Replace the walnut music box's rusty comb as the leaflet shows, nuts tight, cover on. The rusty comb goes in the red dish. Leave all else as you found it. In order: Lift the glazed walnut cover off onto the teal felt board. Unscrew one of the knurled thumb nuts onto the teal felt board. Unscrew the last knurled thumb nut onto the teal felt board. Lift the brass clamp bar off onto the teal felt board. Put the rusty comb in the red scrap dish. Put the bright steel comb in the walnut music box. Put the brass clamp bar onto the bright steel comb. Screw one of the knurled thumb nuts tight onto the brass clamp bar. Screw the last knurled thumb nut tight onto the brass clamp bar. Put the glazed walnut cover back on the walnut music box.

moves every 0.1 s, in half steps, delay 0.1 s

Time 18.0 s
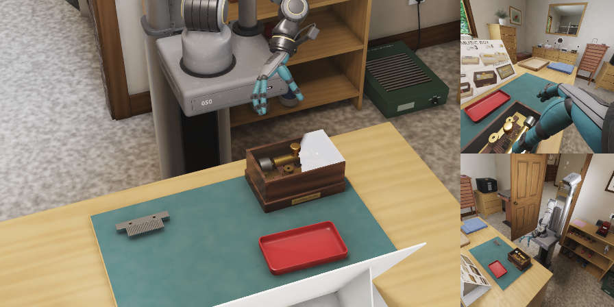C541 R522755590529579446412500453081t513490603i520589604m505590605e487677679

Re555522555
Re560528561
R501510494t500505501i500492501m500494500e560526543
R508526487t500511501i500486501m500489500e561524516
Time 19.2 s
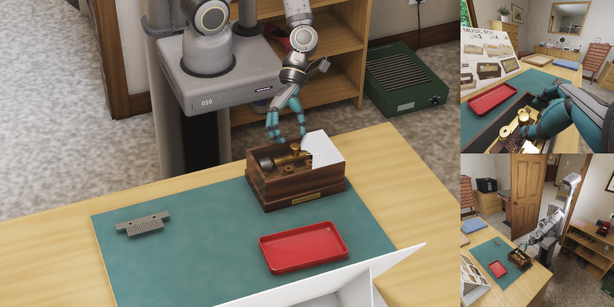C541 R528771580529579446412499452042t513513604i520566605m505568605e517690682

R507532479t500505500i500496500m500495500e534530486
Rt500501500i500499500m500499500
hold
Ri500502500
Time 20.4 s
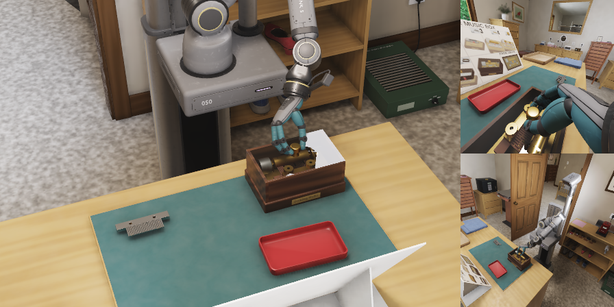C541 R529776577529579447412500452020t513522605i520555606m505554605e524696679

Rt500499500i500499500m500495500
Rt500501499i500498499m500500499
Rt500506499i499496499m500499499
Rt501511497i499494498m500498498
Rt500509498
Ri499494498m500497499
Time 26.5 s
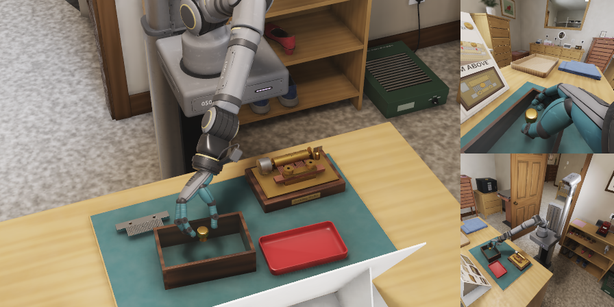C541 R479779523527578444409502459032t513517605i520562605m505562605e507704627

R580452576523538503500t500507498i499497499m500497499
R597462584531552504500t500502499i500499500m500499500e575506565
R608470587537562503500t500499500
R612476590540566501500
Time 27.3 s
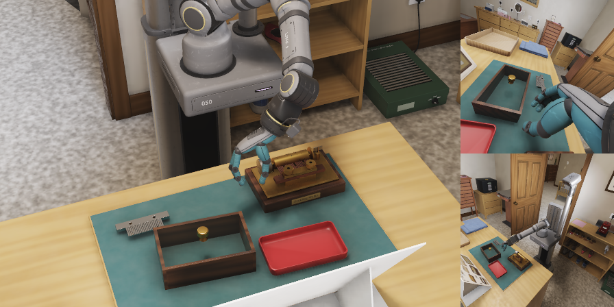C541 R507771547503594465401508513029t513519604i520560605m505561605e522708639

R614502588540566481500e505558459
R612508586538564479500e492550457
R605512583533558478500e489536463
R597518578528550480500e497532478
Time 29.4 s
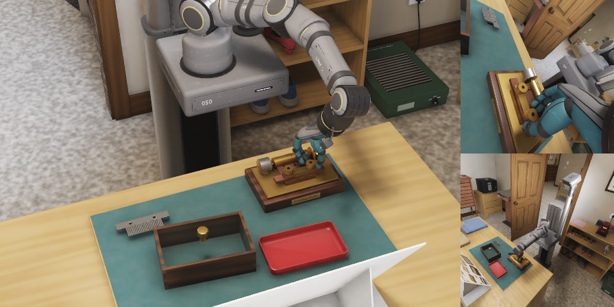C541 R538783572509599492426512566029t513519605i520560605m505561605e526724633

Rt500503500i500497500m500498500
Rt500505500i500495500m500495500
R498500498i500495500
Rt500505500i500495500m500495500
Rt500504499i499497499m500498499
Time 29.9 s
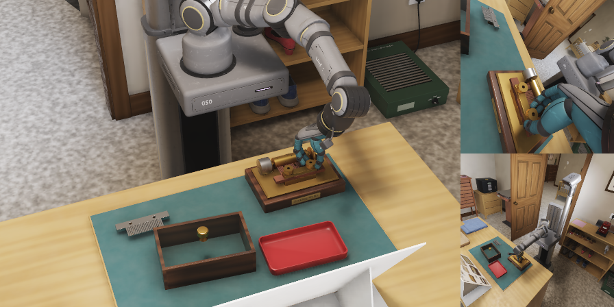C541 R538783572509599492426512566022t513522605i520556605m505557605e526724633

Rt501517494i499491497m500492497
Rt503528488i498486495m499487494
Rt502525489
Rt501520493i498490497m500490496
Rt501518493m501492497
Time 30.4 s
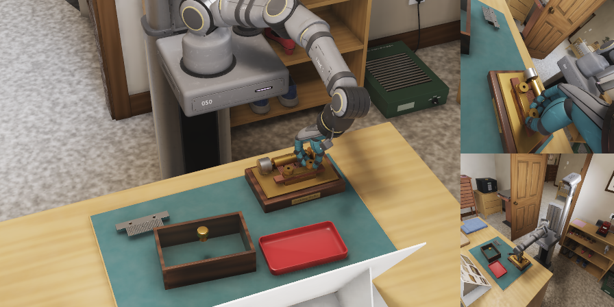C541 R538783572509599492426512566013t514527603i521553605m504553604e526724632

Rt501516494i498492497m501493497
Rt500514495i498493498m500494498
Rt500512496i499494498m500494498
R500498500t500511497i499495499m500495499
Rt500510497
R500498500500496498500
R500498500500476498500t499509497m500495498
R500498500498450498500t499508498i499495499
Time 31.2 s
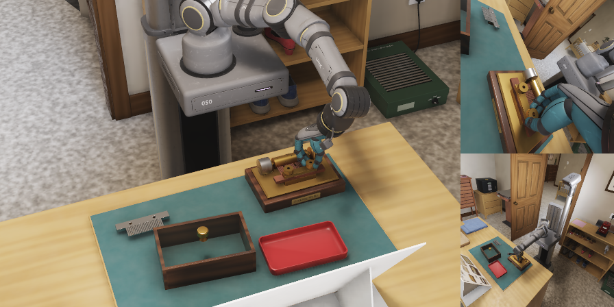C541 R538783572509599492425512565016t514526604i520554605m506555605e526723633

R500498500498412500500
R500498498498380500500t499511497i499494498e531450583
R500498498498356500500t500512496i499493498m499494498
R500498498500346502500
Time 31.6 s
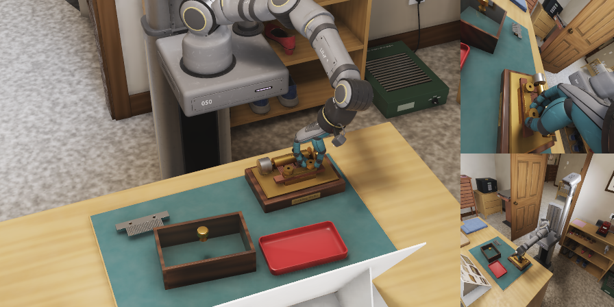C541 R538783572513599496404513525015t513526604i520554605m506555605e531717644

R498498500498342502500m500493497e494416592
R498498500498342502500
R498498500498344502500
R500498500498348502500e435408530
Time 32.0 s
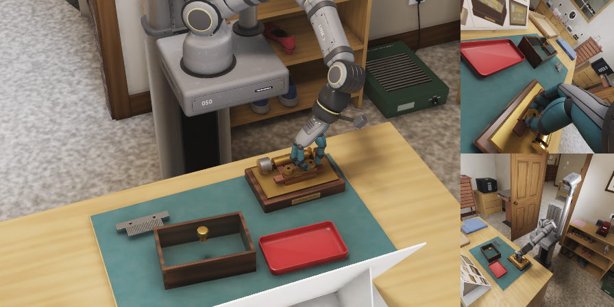C541 R538783572512599507417513446015t513526604i520553605m505554604e529704656

R500498500498356502500t500514495
R500498500498364500500t500516495i499493498m499492498e418424488
R500498500498372500500e418438474
R500498500498382500500e419450462
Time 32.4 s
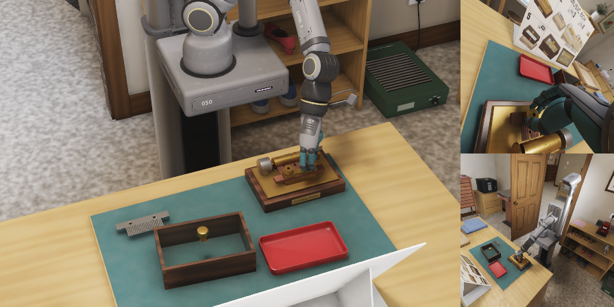C541 R538783572504599512470513405015t514526604i520553605m505554604e520694657

R498498498498394500500e422462458
R498498498498402500500t499511497i499495499m501494498
R498498498500406498500t499510497m501495498
R498498498500408498500t498509497i499496498
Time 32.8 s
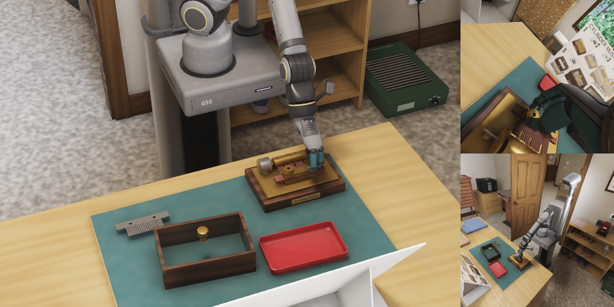C541 R538783573496599512529513405014t514527604i520553605m505554605e508688651

R498498498500404498500t498507498i499496499m500496499
R500498498499400496500t498506498e504518467
R500498498499394496500t499508498i499495499m500494498e520530465
R500500498499388496500t499509497e533542461
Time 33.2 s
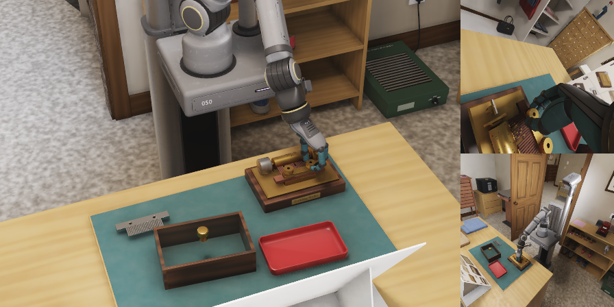C541 R538783573490599509572513431015t513526604i520554605m505555605e506688647

R500500498500380498500t499508498e549558457
R500498498500370498500i499496499m500495498e558576452
R500498498500362498500t499508498e566596449
R498498498502354500500i499497499m500496499e564612447
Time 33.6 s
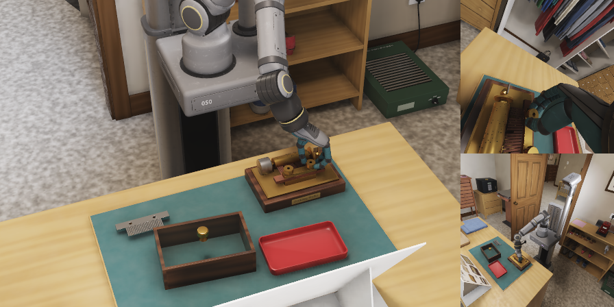C541 R538783573488599500599512495016t514525604i520553605m506554605e514699639

R500500500502348500500t498508498e549614445
R500500502502344500500t498506498m500497499
R498500502502342502500
R498500502502342502500t498505499i499496499m500498499
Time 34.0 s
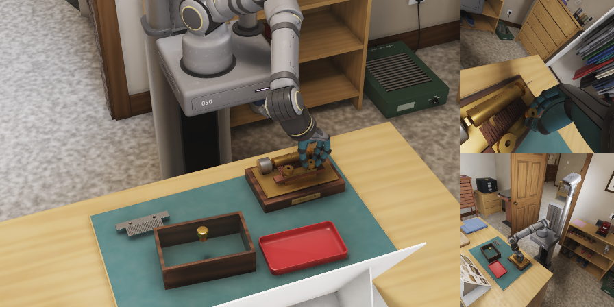C541 R538783572491599491579513560016t514526604i520555605m506554605e520711633

R496500502502360502500t498506498i499495499
R498500502502384502500t498508498i499494499m500496499
R498500500502422502500
Rt499506498i499495499m500497499
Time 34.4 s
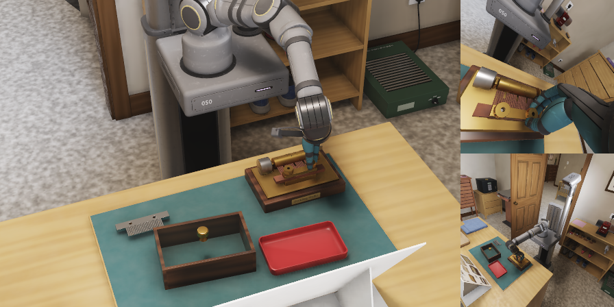C541 R538783572499599487509513599015t513526604i520554606m506554605e520722627

Rt500503499i500498499m500499499
Rt501500500i500501500m500501500
Rt500499500i500502500m500502500
Rt500498500i500502500m500502500
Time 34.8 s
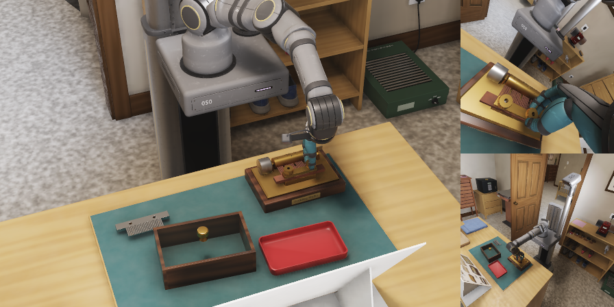C541 R538783572501599487496513599018t514525604i521556606m506555605e520723626

Rt499497500i500503500m500503500
R498498500t500495500i500505500m500505500
Rm500504500
Rt500496500i499502500
hold
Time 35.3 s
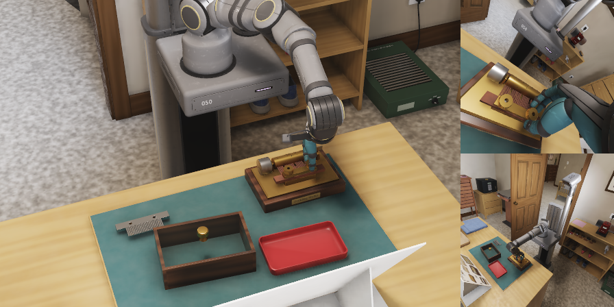C541 R538783572500599487496513599027t513521604i521560606m506560605e520723626

hold
R500498500500518500500
R500498500500544498500
R500496500500580498500
R500496500500614498500
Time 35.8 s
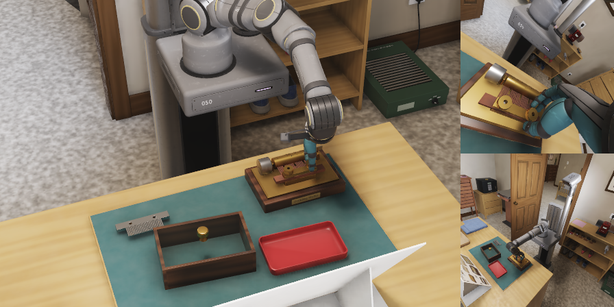C541 R538783572500599487504513599029t513519604i520560606m506560605e520723627

R500496500502638500500
R500496500502650500500
R498496498502656500500e518444560
R498498498502658498500
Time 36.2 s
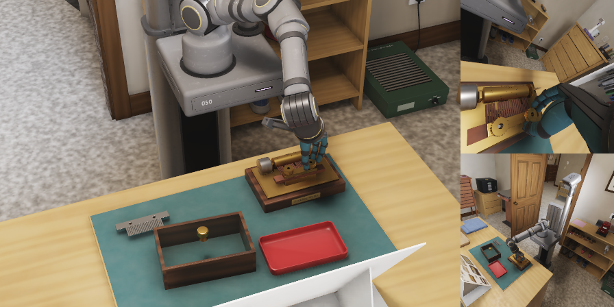C541 R538783572492599490564513576029t513519604i520560606m506560605e520715631

R498498498500658498500
R498498498500658498500
R498498498500658500500
R496498499502656500500e524470596
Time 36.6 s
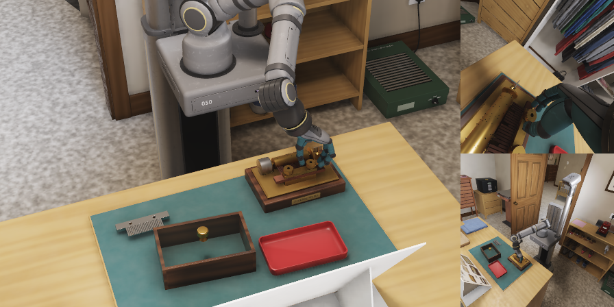C541 R538782572487599499599513502029t513519604i520560606m506560605e524707642

R496498499502656500500
R496498499500656500500
R496498499498658500500
R498498498498658500500
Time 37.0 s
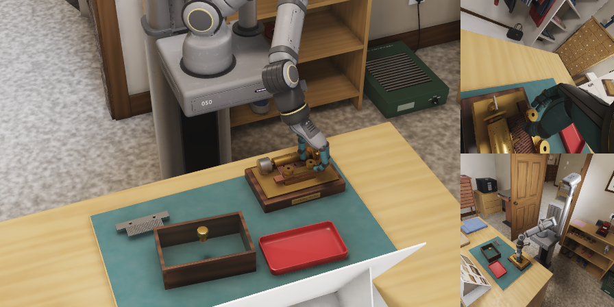C541 R538783573491599511567514427029t513519604i520560606m506560605e529704657

R500496498496656501500
R502496498496656501500e548596542
R502500498498658502500e527566509
R498500498498658502500e511532472
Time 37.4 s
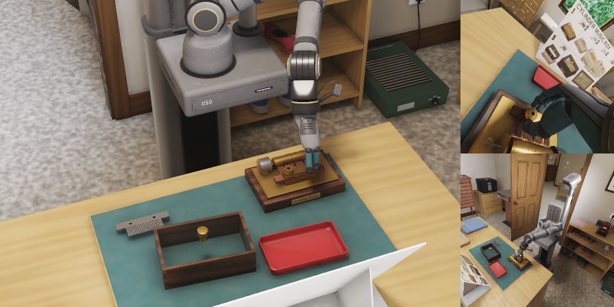C541 R538782573502599515491515402029t513519604i520560606m506560605e538717669

R496502497498660502500e499514442
R494500497497660504500e492510418
R494500497499660504500e483516399
R494500499498658502500t500502500i500497499m500499500e476520390
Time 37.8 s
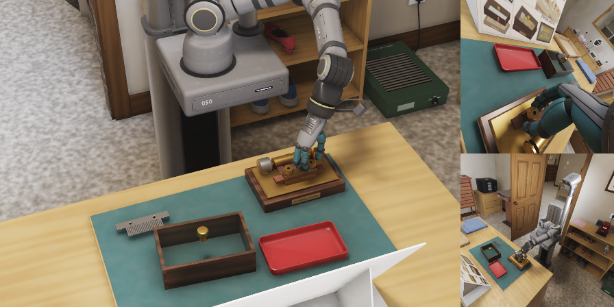C541 R539783573513599508414515451029t513519604i520560606m506560605e538722659

R494500499498640502500t500505500i500494499m500496500e469516397
R496498501500616502500i500494500
R498498500500578500500t500504500m500495500e474504437
R498498500t500501500i501500500m500499500
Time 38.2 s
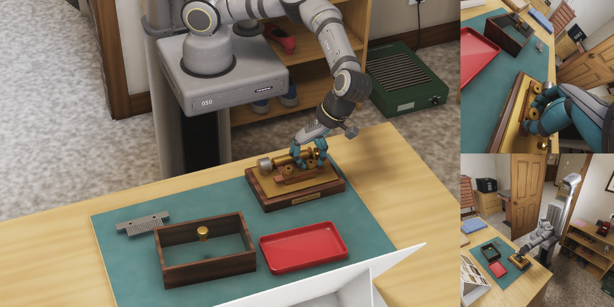C541 R538783572514599497402514514022t513522604i520556605m506558605e535724647

Rt501513496i499494498m500494498
Rt503527489i498487495m499488494
Rt504534483i497483493m499484492
Rt503530484
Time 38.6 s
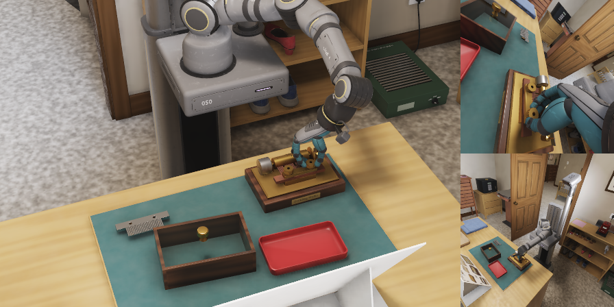C541 R538783572513599495406514532015t514527603i520554605m505555604e533724643

Rt503531484i498482493m499485493
Rt503529486i498483494m499486495
R498498500502492500500t502525489i498485495m500488496
R496496501502470500500t501522491i497489497m501491497
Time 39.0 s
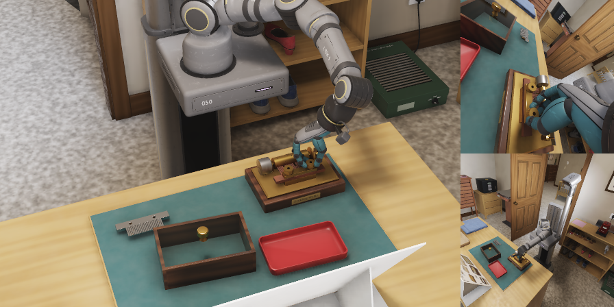C541 R538783572513599495406514532013t514528604i521553605m504553604e533724642

R498496498502440500500t500516494i498491498m501494498
R498496498500402500500t500511496i498494498m501496498
R498496498500374500500t499507498i499496499m500498499
R498496498500356500500t500504499i499497499m500498499e501432589
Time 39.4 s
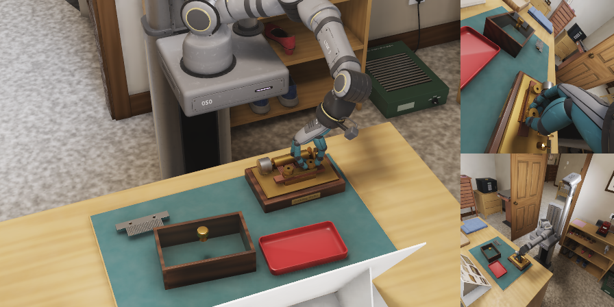C541 R538783572514599502402515490015t513527604i520554605m505555605e535720651

R498498498500350500500t500505499
R498498498498350500500t501510497i499494498m500495499
R498498500498352500500t501514496i499493498m500494498
R500498500498358500500t501515495i499493498
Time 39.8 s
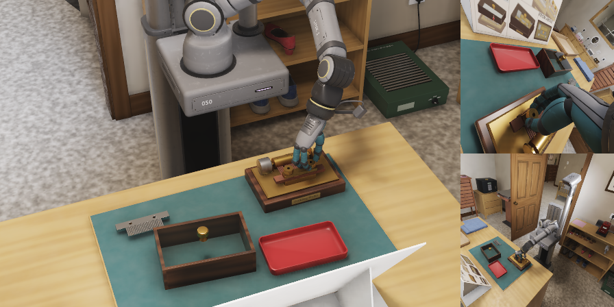C541 R538783572511599511431515429016t513526604i520554605m505554605e533710660

R500498500498366500500t501516495i499492498m500494498e408398475
R500498500498374500500t501515495
R500498500498382498500t500514496e398426446
R500498498498392498500
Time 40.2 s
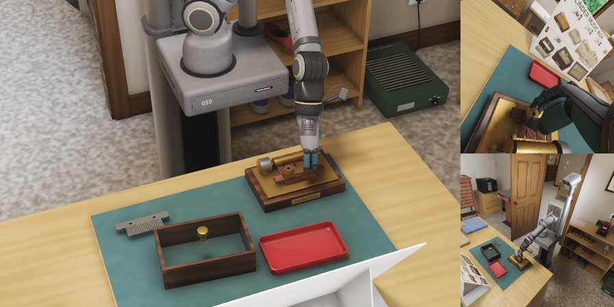C541 R538783573499599515503515401014t513527604i520554605m505554605e517692656

R500498498498398498500t500511497i499493498m500495499e421466448
R500496498498402498500t500510497m501496499
R500498498500404498500t500508498i499495499
R500498498500404498500t499507498m500497499
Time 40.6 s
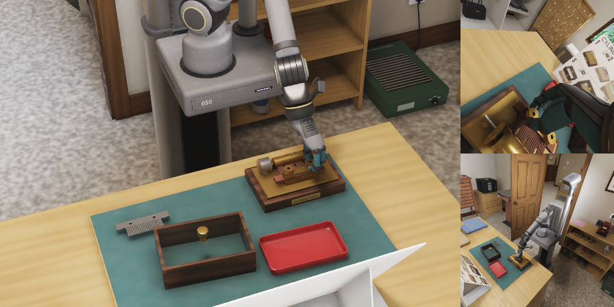C541 R538783573492599512553515417015t513526604i520554605m505554605e507688649

R500498500502400498500t499506498i499496499e502518466
R500498500501396496500t499504499i499496499m500498499e518530465
R500500498501388496500t499503499e536544463
R500500498501380496500t500504499e549560457
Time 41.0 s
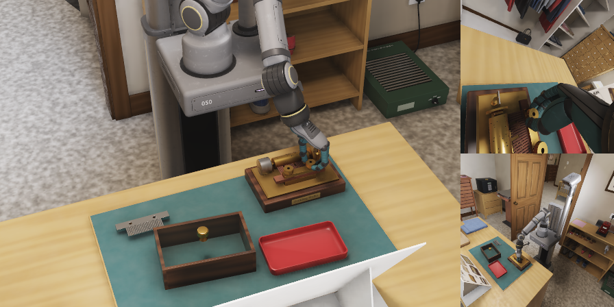C541 R538783573487599508585515450016t513526604i520555606m505555605e507690645

R500498500500370498500t500506498i499495498m500497499e561576454
R498498500500362498500t500508498m500496499e564594451
R498498500502354498500t500510497i499494498e562610450
R498498500502348498500t500512496i499492498m500494498e554618449
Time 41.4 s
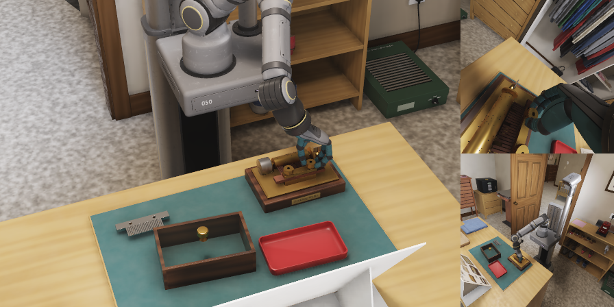C541 R538783572486599496596514525016t513526604i520555605m505554605e517704637

R498500502502354500500t500513496
R498500502504374499500i498491498
R498500502504404499500t500511497
R498500502504440499500t500510497i498492498m500495498
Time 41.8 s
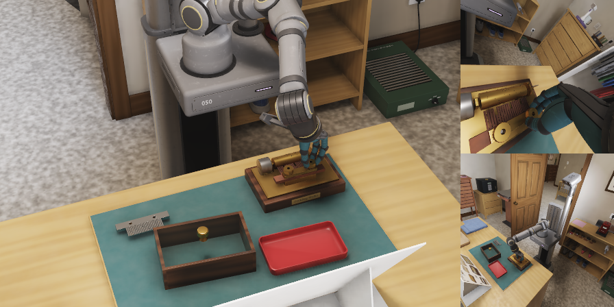C541 R538783572492599489557514581015t513527604i520554606m505554605e521717630

Rt500507498i499495499m500497499
Rt500502500i501500500m500499500
Rt500500499i501501500m500501500
Rt500499500i500502500m500502500
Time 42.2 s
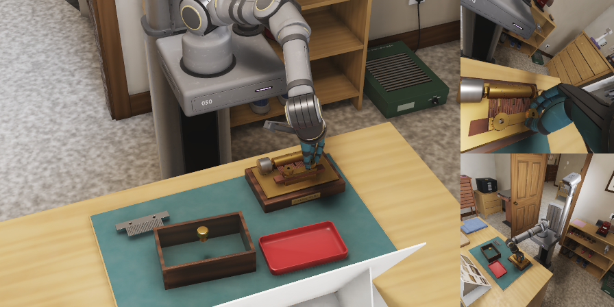C541 R538783572494599489546513588018t513525604i521555606m505555605e521719629

Rt500499500i500503500m500503500
Rt500498500i500503500m500503500
Rt500495500i500504500m500505500
Rm500503500
hold
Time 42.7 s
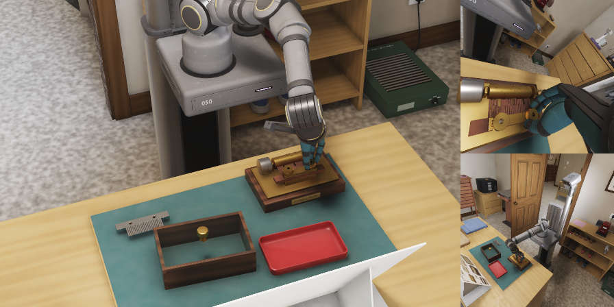C541 R538783572494599489546513588026t513521604i520559606m505560605e521719629

hold
R498498498500508500500
R498496498500530500500t499499500
R500496498498560500500
R500494500498596502500
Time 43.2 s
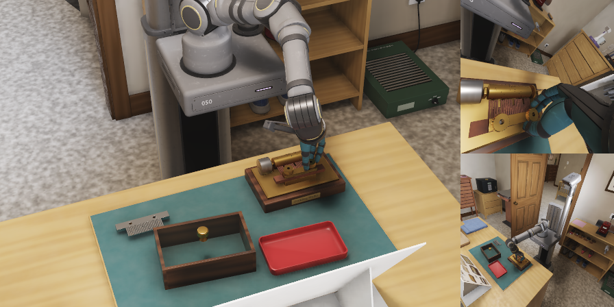C541 R538783572493599489553513584028t513519604i520560606m505560605e521717630

R500496500500624502500
R500496500500642500500
R500496498500650500500
R498498498500654500500e529460585
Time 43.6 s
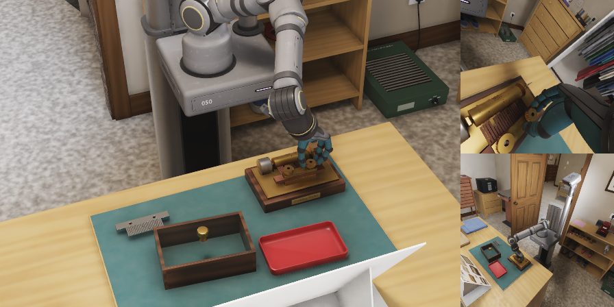C541 R538782572487599494588514545029t512519604i520560606m505560605e523712636

R496498499500654500500
R496498499500654500500
R496498499500654500500
R498498498500654500500
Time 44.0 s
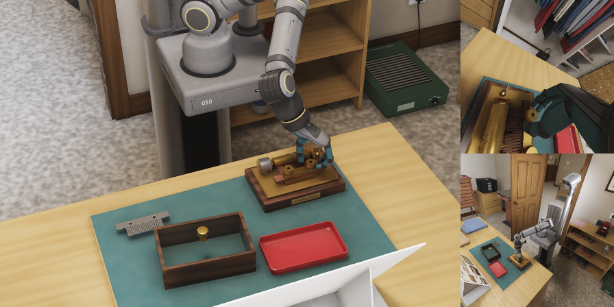C541 R538782572486599506593515465029t512519604i520560606m505560605e527706649

R498498498498654500500e551546596
R498496496498654502500
R499496496496654502500e551588570
R500498498496654502500e538576542
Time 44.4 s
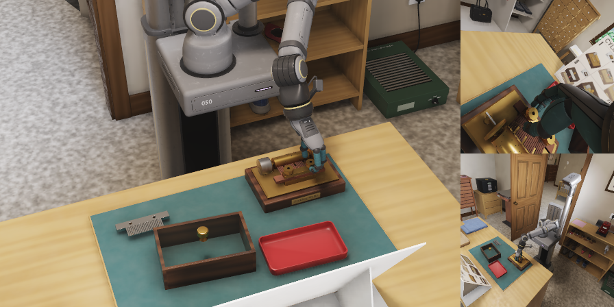C541 R538782573495599516537517408029t512519604i520560606m505560605e534711663

R500500498496654502500e522554515
R498500498498654502500e510530483
R496500497499656504500e500516454
R496500497499656504500e493510428
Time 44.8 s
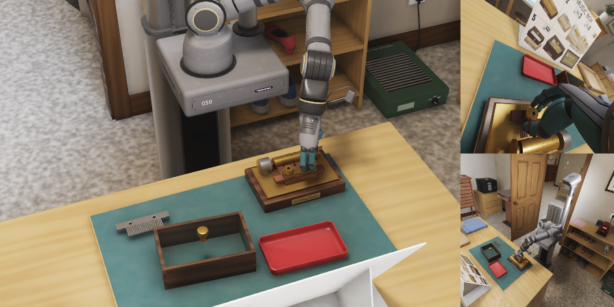C541 R538782573507599516458517411029t512519604i520560606m505560605e539720668

R496500497497656504500e487514415
R496500499497656504500e479516400
R494500501499648504500t500504500i500494500m500496500e471516399
R494500501498626502500t500505500m500495500e468508405
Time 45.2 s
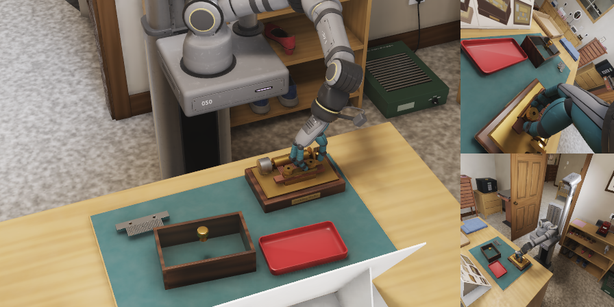C541 R539783573515599506406516471029t512519604i520560606m505560605e537722656

R496498501500596502500i500494500m500495500
R498496500500558500500t500504500m500496500
R498498500t501506499i499495499m500497499
Rt502516495i498490497m500493497
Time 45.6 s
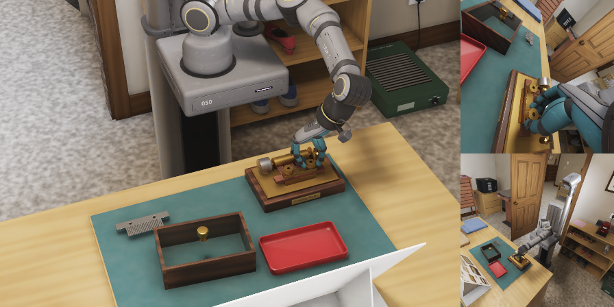C541 R538783572514599496405514528019t513523604i521555606m505555605e533724644

Ri498491497
Ri498490497m499492497
Rt501513496m499493498
Rt501511497i499492498m500494498
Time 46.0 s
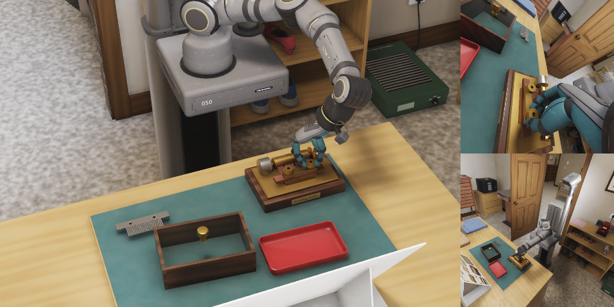C541 R538783572514599496406515532015t513526604i520553606m505554605e533724643

Rt501509498i499493498m500496499
R500498498500482500500t500508498i499494498
R500498498500458500500t500506498i499495498m500497499
R500498498500420498500t500504499i499496499m500498499
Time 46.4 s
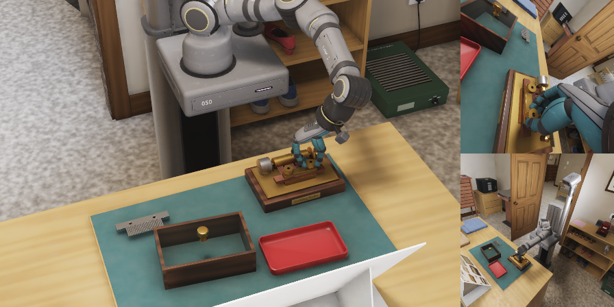C541 R538783572514599496405515528015t513525604i521553606m505554605e533724643

R500496498500386498500
R500496498500362500500t500506499i499495499m500497499e507438588
R500498498498350500500t500508498i499493498m500495499
R500498498498348500500
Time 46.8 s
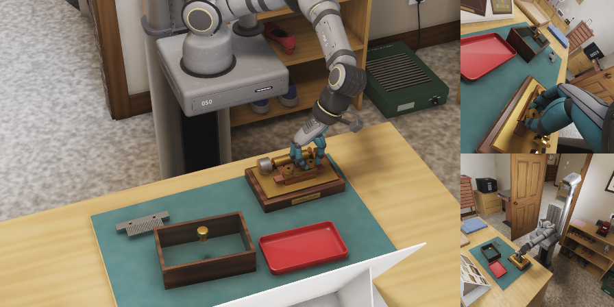C541 R538783572515599505405516472016t513525604i520553606m505554605e535719653

R500498498498348500500t500506498i499495498m500496498
R500498500498354502500t500505499i499496499m500498499
R502500500498360500500t500503499i499497499
R500500500498370500500t500505498e403404466
